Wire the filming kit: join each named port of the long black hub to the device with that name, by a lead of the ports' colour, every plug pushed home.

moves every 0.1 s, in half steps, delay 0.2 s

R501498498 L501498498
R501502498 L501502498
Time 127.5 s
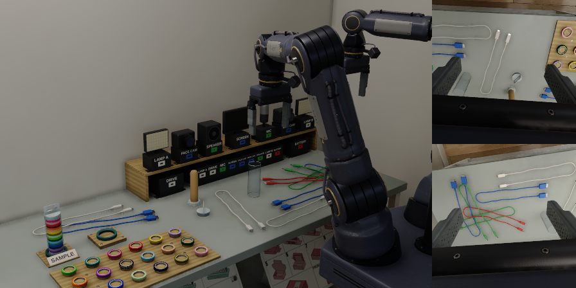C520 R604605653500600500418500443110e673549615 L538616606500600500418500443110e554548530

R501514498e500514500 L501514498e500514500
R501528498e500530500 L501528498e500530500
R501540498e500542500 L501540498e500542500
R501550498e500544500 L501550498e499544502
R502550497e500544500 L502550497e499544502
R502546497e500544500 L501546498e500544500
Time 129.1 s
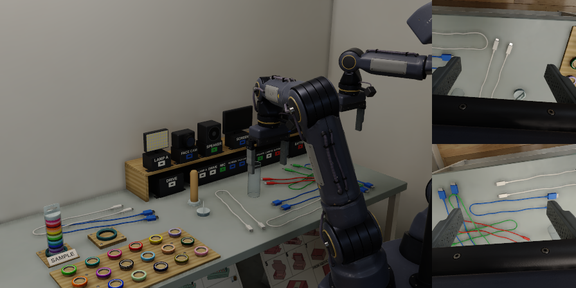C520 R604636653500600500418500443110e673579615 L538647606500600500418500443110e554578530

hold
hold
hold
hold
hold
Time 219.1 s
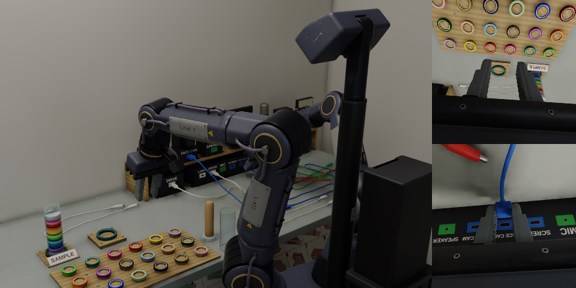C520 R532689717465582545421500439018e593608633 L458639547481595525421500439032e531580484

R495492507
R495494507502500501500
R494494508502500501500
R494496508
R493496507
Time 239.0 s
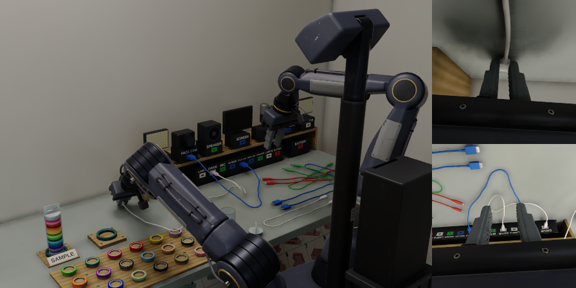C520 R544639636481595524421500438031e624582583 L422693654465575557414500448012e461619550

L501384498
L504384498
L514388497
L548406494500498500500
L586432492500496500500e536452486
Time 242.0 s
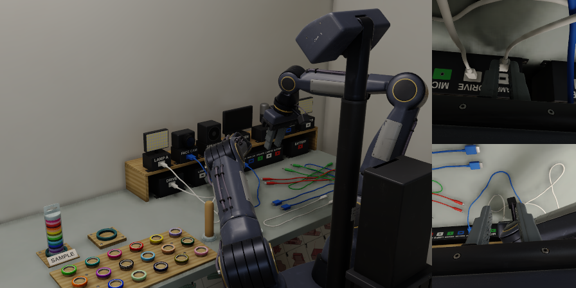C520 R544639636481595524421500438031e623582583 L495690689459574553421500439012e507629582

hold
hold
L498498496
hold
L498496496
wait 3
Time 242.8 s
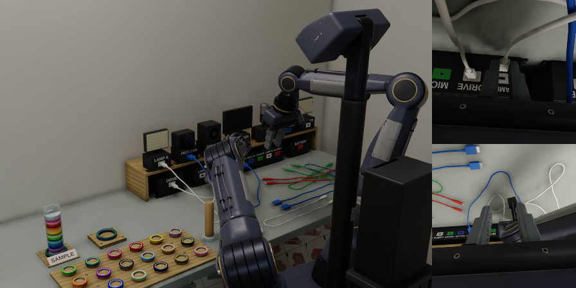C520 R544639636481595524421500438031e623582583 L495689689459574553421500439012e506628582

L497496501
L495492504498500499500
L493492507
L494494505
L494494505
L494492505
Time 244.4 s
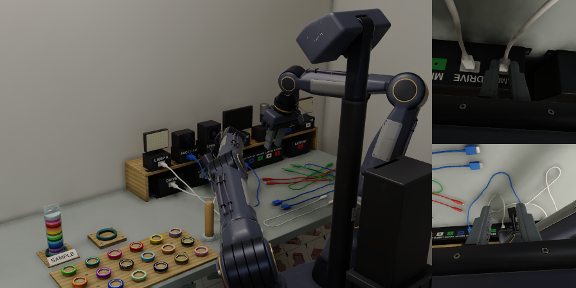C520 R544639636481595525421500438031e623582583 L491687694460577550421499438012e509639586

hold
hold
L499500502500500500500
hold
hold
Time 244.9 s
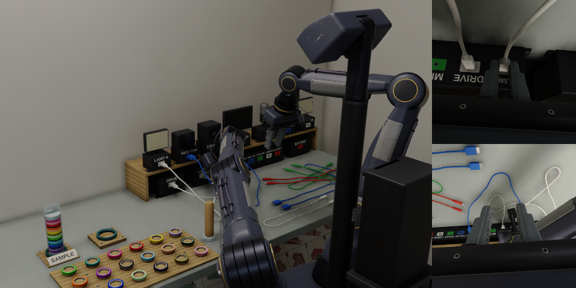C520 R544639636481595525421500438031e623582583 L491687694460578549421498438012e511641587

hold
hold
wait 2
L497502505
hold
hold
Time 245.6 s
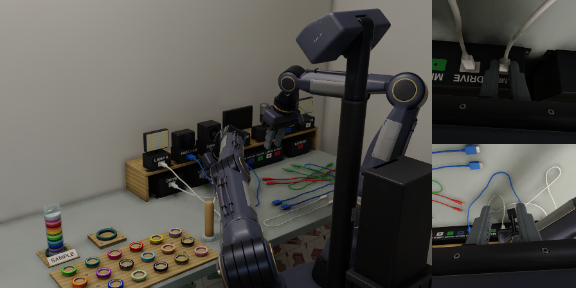C520 R544639636481595524421500438031e623582583 L491687694460578548421498438012e511641587

hold
L499502502
L500502500
L502502497
L503502495
hold
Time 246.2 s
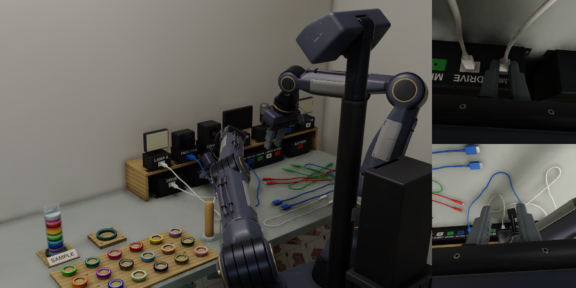C520 R544639636481595524421500438031e623582583 L491687694460577549422498438012e510640587

hold
L503500495498500499513
hold
hold
hold
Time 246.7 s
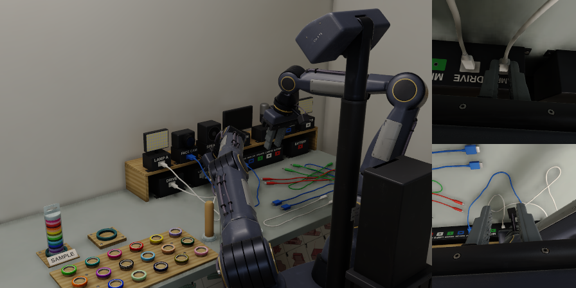C520 R544639636481595524421500438031e623582583 L491687694459577549422498438012e510639586

hold
hold
L501496496
L506488487
L515476479
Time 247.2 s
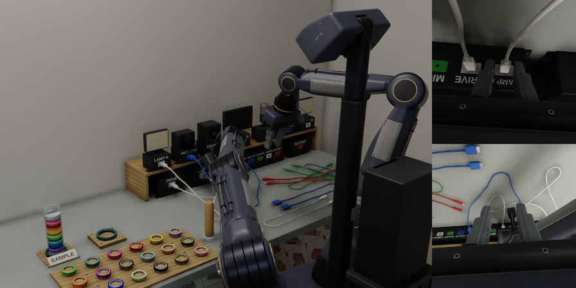C520 R544639636481595524421500438031e624582583 L492688693460578549421498438025e510639586

L524460465
L530446457
L522426454
L510416451499500497500
L490428427496500495500
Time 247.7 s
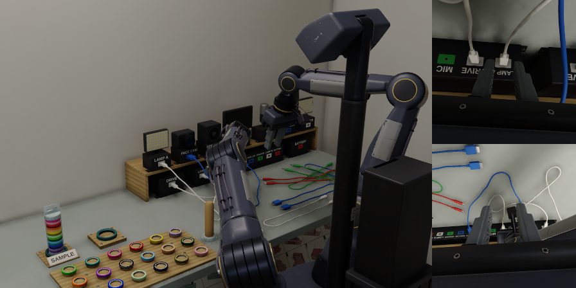C520 R544639636481595524421500438031e624582583 L497679686460577549421498438025e508622579

L473456399493500495500
L464470383492500494500e438416411
L465474381493500493500
L465474381493500493500
L467474380492500494500
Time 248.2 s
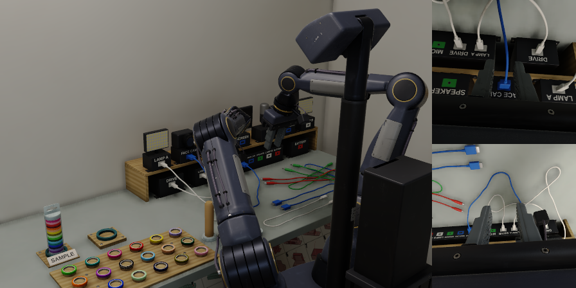C520 R544639636481595524421500438031e623582583 L493665664463581546421499438025e495600559

L465474381492500494500
L463474382492500494500
L463474382490500493500
L467474382490500493500
L465474381492500494500
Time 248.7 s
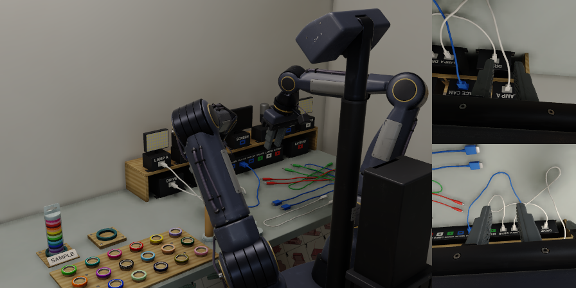C520 R544639636481595524421500438031e623582583 L483658633467585541421499439025e487587532

L464472380492500494500
L466474384493498493500
L466474384493500493500
L466474384492500494500
L465472381492500494500
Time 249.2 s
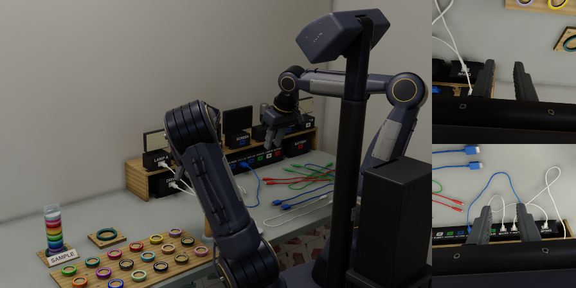C520 R544639636481595524421500438031e623582583 L475651603472589536421500438025e489582502

L466472384492500494500
L464472383492500494500
L465472381492500494500
L466474384492500494500
L469476391492500494500
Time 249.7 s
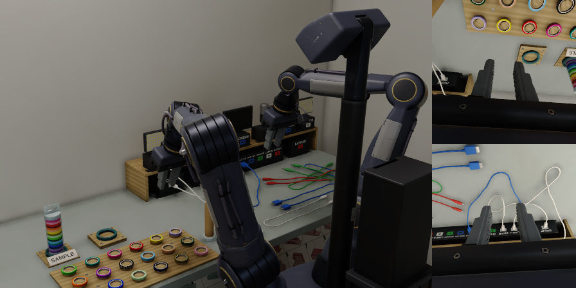C520 R544639636481595524421500438031e623582583 L465645572477593530421500439025e502583478

L472478403492500494500
L480482428
L486488454497500498500
L492494477
hold
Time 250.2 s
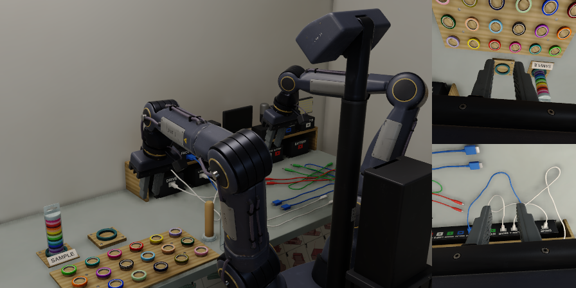C520 R544639636481595524421500438031e623582583 L459639548481595525421501439025e512586468

hold
hold
hold
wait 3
L503500499 B500497500
B500487500
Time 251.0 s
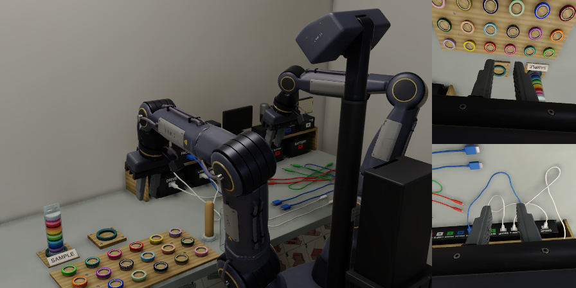C520 R544639636481595525421500438031e623582583 L458639547482595525421500439025e512586468

B500473499
B500460499
B500449499
B500442499
B500437498
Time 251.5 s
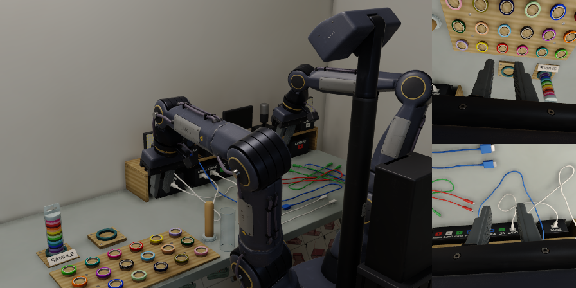C520 R556639646481595525421500438031e636582592 L470639557482595525421501439025e525586477

B500436498
B501440498
B501447499
B500457499
B500469499
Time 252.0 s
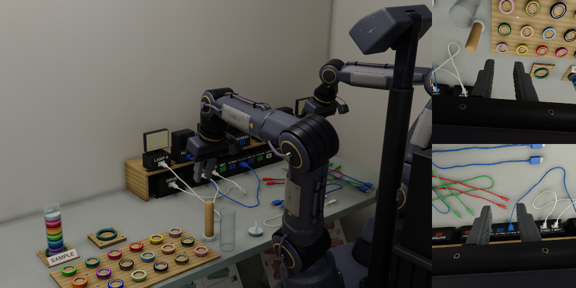C520 R582639666481595525421500439031e661582612 L496639577482595525420500439025e549586497

B500483499
hold
hold
hold
hold
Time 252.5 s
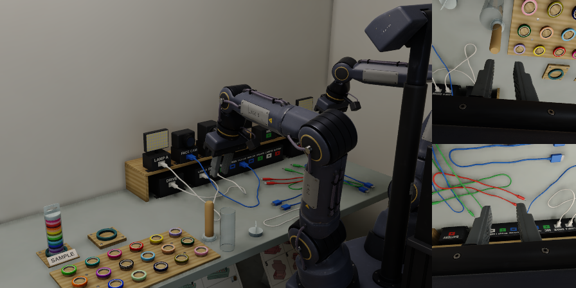C520 R589639671481595525421500439031e668582617 L502639582482595525420500440025e556586503

hold
hold
hold
R505508511498506499492
R509518526497514498500
R516532550495526497500
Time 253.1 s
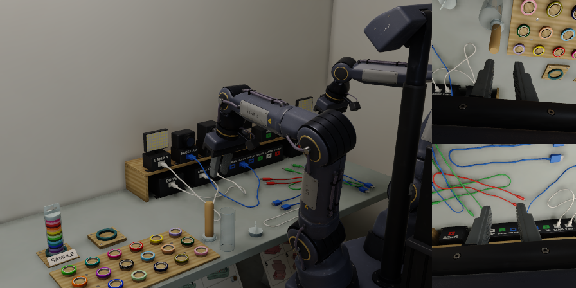C520 R589639671481595525421500439031e667582617 L502639582482595525420500440025e556586503

R524544568493536495500
R530556584491546496500
R531560592491550496500
R532564598492552497500
R532564595496552499500
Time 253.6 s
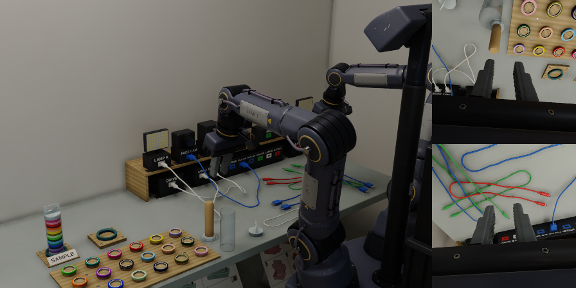C520 R594650687492597522406500466023e658582627 L502639582482595525420500440025e556586503

R533564596500552500500
R534562594503552499500
R533562593508552498500
R532562595516552499500
R531560592526552494500
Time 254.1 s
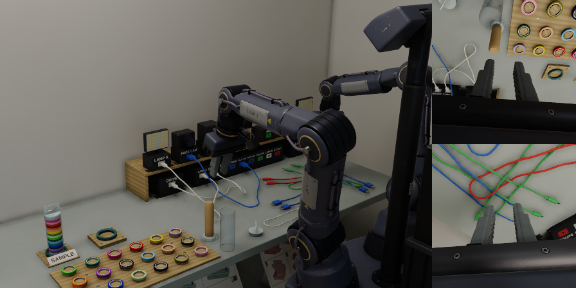C520 R603667713503598521401501513023e646587643 L502639583482595525420500440025e556586503

R532558590532550488500
R526550581536544483500
R523542569533540481500
R515530549526530484500
R509518533518518488500
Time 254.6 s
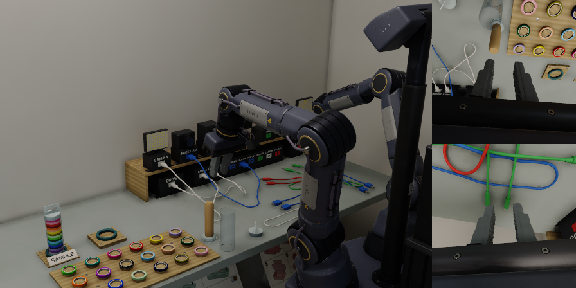C520 R611682736525589538416501554023e629596654 L502639583482595525420500440025e556586503

R504506515509508494500
hold
hold
hold
R506508502502500501500
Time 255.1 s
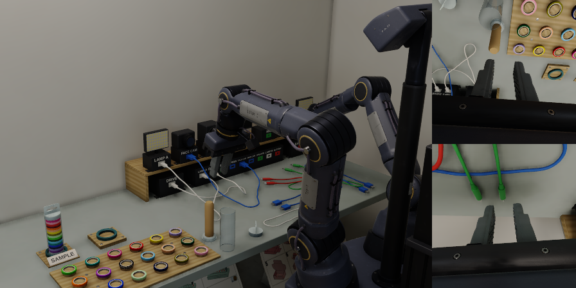C520 R613686742536583543423500564023e623600656 L502639583482595525420500440025e556586502

R511520505
R516534511501500498500
R515540513
R513538509
R507528505
R502514501502500501500
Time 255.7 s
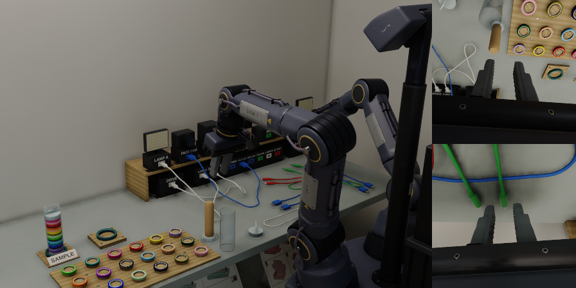C520 R615694745537582544423500564023e622603660 L502639583482595525420500440025e556586503

hold
R501498498500500500476
hold
R501500498
hold
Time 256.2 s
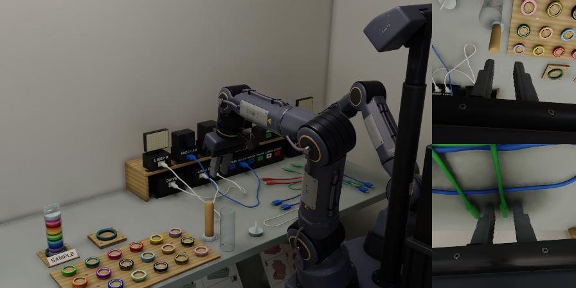C520 R616697745537582544423500564023e621604660 L502639583482595525420500440025e556586503

hold
hold
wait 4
R500484500
R500466500
R497438498504498498500
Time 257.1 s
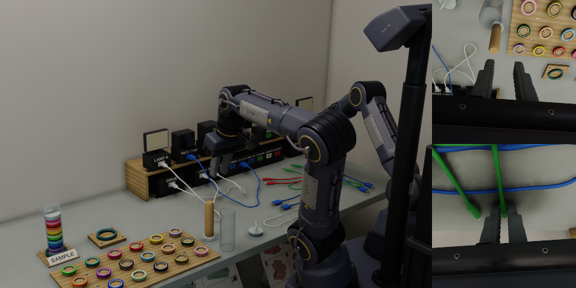C520 R616696745537582544423500564009e621604660 L502639583482595525420500440025e556586503

R491416496505494496500
R483396496509490494500
R478384497511486491500
R475382495512484489500
R472378495514482490500e522466462
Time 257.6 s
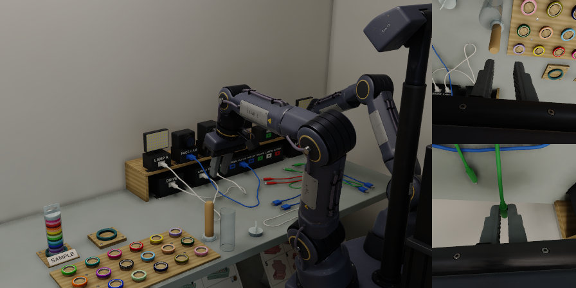C520 R612674745537578551419500559009e625596652 L502639583482595525420500440025e556586503

R472380495516484491500
R472378495516484491500
R470378494515482493500
R473380493515482493500
R473380493515484493500
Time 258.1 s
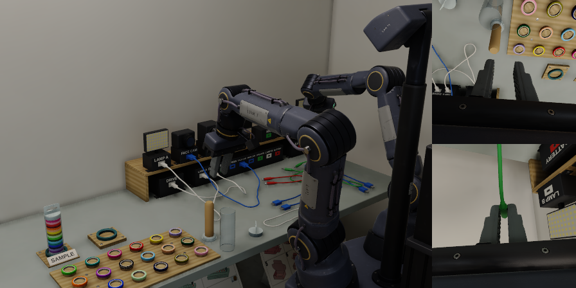C520 R605642744533567566411500545009e630588642 L502639583482595525420500440025e556586503

R473380493516484494500
R470384487517484493500
R468386480519484494500
R464388471519484494500
R462388459521484495500
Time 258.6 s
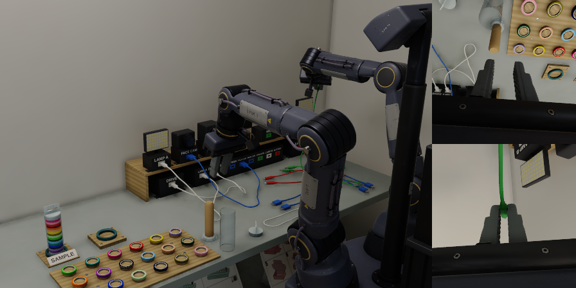C520 R597612741526555579405500531009e633584635 L502639583482595525420500440025e556586503

R459394450523484494500
R458398444523484494500
R458402444522486496500
R458400444522486496500
R459400443522486496500
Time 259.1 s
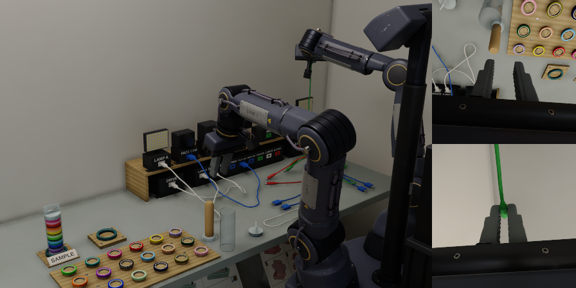C520 R586584728516537591402500517009e636581627 L502639583482595525420500440025e556586503

R458398442524486497500
R458398442524486500500
R456400440523484499500
R457402439523484499500
R456408438522484500500
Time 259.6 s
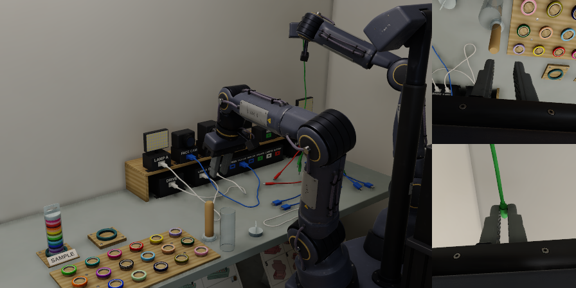C520 R574558713504517598400500504009e635579622 L502639583482595525420500440025e556586503

R446418431516482501500
R440432425512480501500
R432446416507476500500
R431460413502474501500
R434472420497476501500
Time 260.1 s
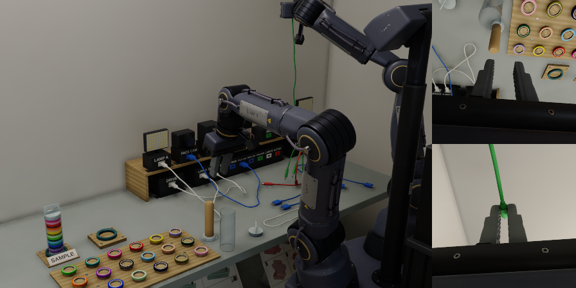C520 R559539695487505599401500487009e629579618 L502639582482595525420500440025e556586503

R441476427498478499500
R454482447498484499500
R472488463500490500500
R489494485500496500500
R501496496500498500500
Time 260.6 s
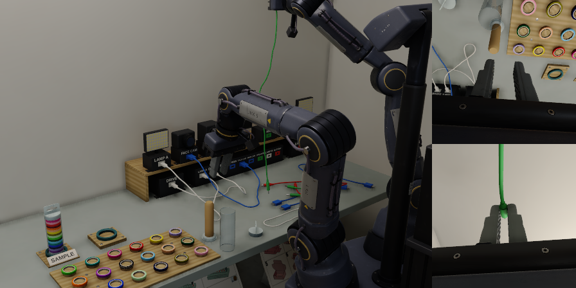C520 R545533678470507595404500470009e621580613 L502639582482595525420500440025e556586503

hold
hold
hold
hold
hold
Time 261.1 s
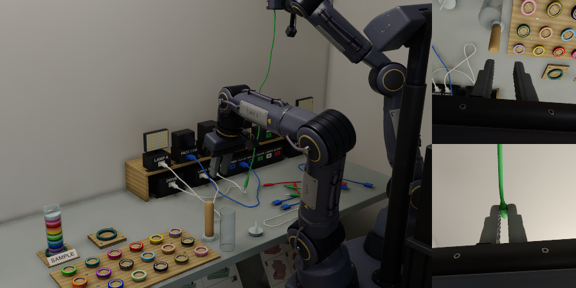C520 R544533678470507595405500469009e621580613 L502639582482595525420500440025e556586503

R507500500
hold
hold
R503498499
hold
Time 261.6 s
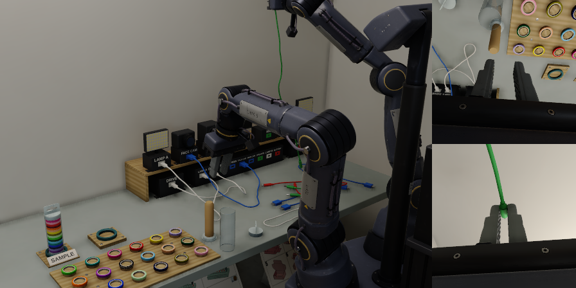C520 R545533678470507595405500470009e622580613 L502639582482595525420500440025e556586503

R499506497
R496520495496500499500
R487542491491500499500
R476570486486500495500
R469592481485500494500
